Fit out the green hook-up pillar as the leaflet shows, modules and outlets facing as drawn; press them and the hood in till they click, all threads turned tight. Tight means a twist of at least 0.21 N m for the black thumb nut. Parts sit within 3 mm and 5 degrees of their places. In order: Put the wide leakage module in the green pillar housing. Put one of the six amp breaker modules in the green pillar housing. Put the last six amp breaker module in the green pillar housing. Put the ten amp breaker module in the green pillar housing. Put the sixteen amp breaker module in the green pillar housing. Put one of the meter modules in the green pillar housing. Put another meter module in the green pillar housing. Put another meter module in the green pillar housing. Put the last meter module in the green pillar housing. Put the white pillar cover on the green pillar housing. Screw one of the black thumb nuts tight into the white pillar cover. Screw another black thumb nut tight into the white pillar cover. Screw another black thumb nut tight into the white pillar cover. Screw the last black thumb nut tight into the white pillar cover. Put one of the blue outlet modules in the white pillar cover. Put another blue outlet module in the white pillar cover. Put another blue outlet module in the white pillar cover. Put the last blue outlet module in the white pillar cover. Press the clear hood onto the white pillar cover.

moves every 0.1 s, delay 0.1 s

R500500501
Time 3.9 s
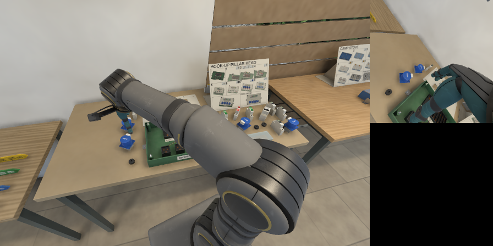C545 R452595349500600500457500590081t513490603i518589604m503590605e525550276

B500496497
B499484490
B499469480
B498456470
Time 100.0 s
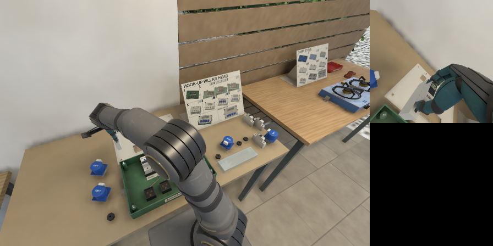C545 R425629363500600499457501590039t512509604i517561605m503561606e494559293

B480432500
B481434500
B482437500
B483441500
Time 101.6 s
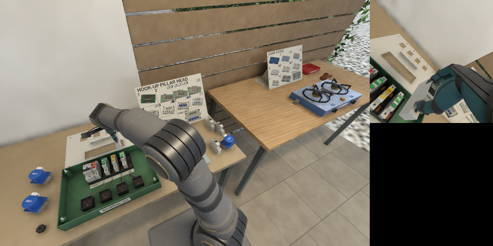C545 R425629363500600499457501590039t512509604i517561605m503561606e497559294

hold
R501500501
R501505501e500505500
R501513501e500514500
R501523500e500522500
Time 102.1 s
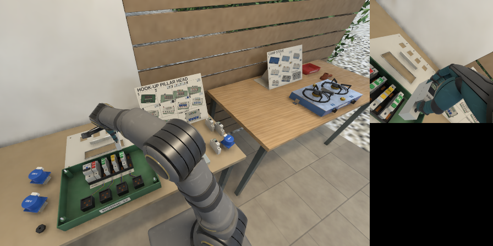C545 R425629363500600499457501590039t512509604i517561605m503561606e497559294

R501530500e499527500
R500532500e499528500
R501530501e499528500
R501527501e500528500
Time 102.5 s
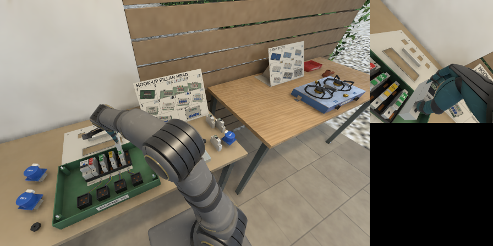C545 R425631363500600499457501590039t512509604i517561605m503561606e497558294

R501522501e502527500
Re502520500
hold
hold
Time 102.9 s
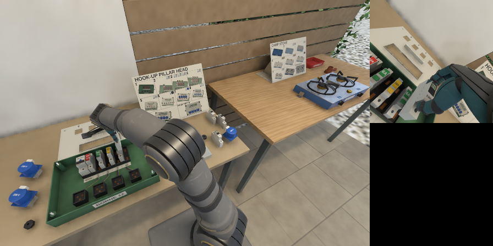C545 R425629363500600499457501590039t512509604i517561605m503561606e497558294

hold
hold
R505504501501499499500
R508508501501498499500
R508511502
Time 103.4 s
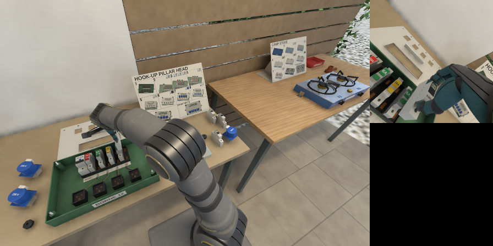C545 R426629364501600500457500590039t512509604i517561605m503561606e497559294

R505514502
R502523501
R501532501
R501535500
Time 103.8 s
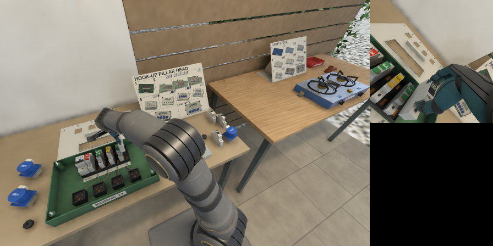C545 R427635364501600500455500590039t512509604i517561605m503561606e497559294

R501531500
R501524500
R501517501
R501510501
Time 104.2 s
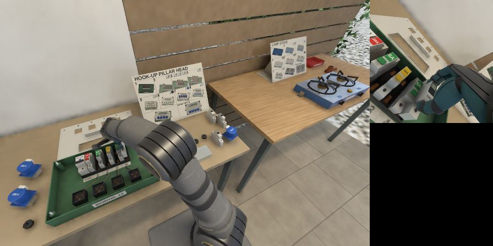C545 R427645364501600500455500589039t512509604i517561605m503561606e494561295

hold
R501501500
hold
hold
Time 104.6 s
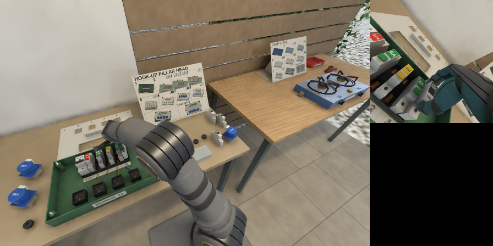C545 R427647364501600500455500589039t512509604i517561605m503561606e492562296

hold
R500501501
R500503501501500499500
R500505501
R500506501
R501507501
